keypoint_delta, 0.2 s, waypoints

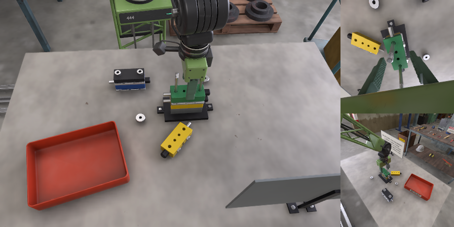R 66 525 418, 0 100 0, -9 0 100, 61. Base. Camera 638, 3 85 53, 100 -3 0

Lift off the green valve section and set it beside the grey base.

R500520500500500500500500500 B500500500
